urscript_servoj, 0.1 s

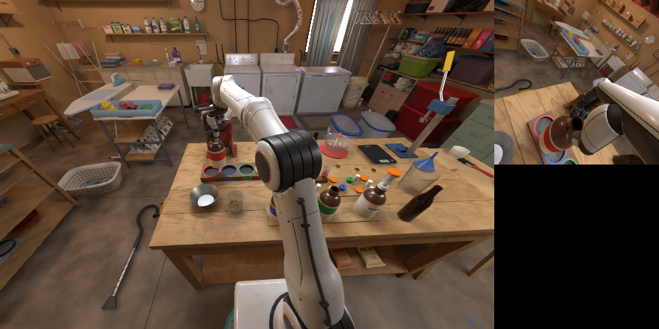R joints -19 29 65 -7 59 -30, 753 283 300, -1 0 -100, 87 50 -1, 29, tips 22 43 176, 34 92 178, 9 95 178, -14 61 80, -31 59 72. Torso joints 573. Base. Camera 27 153 747, 75 -4 -66, -5 -100 0
servoj([-0.3247, 0.5120, 1.1281, -0.1235, 1.0248, -0.5276])
rq_move(201)
set_thumb([0.022, 0.043, 0.176])
set_index([0.034, 0.092, 0.178])
set_middle([0.009, 0.095, 0.178])
set_ring([-0.014, 0.061, 0.080])
set_little([-0.031, 0.059, 0.072])
set_torso([0.573])
set_base([0.000, 0.000, 0.0000])

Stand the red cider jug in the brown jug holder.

servoj([-0.3642, 0.6071, 1.0231, -0.1405, 1.0201, -0.4870])
rq_move(229)
set_thumb([0.024, 0.078, 0.162])
set_index([0.031, 0.075, 0.172])
set_middle([0.008, 0.075, 0.170])
set_ring([-0.015, 0.061, 0.080])
set_little([-0.030, 0.059, 0.072])
